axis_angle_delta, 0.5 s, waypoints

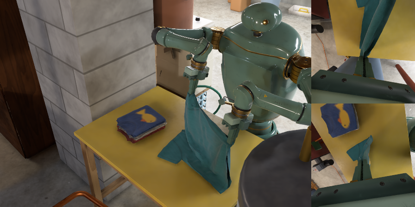R 447 -90 270, 22 -4 -97, -97 9 -22, 3. L 546 219 231, 21 -4 -98, -96 18 -21, 4. Base. Camera 1382 776 1098, -52 -63 -58, -75 66 -3

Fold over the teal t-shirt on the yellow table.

right position: -3.7 0.3 -3.2; rotation: -0.19 -0.98 0.02 2.9; gripper: 0.0
left position: -2.4 0.0 -1.9; rotation: 0.00 1.00 -0.03 0.2; gripper: 0.0
